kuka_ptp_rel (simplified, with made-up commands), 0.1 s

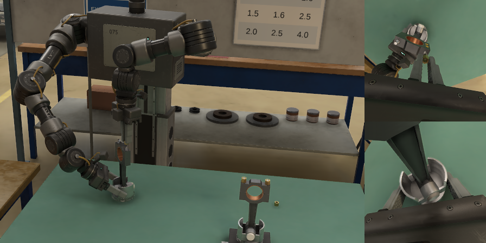R joints 70 5 -121 67 -14 34 -130, 452 98 33, -35 74 -57, 90 43 0, 80. L joints 107 17 -111 111 -70 10 148, 476 125 242, 0 0 -100, 56 83 0, 13. Torso joints 793. Camera 1977 725 969, -89 -24 -38, -28 96 4

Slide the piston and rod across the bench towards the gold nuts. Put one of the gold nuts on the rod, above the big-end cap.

R: GRIP(66.2)
L: PTP_REL {A1 -0.28, A2 -0.03, A3 -0.09, A4 -0.09, A5 0.06, A6 -0.25, A7 0.19}
L: GRIP(0.0)
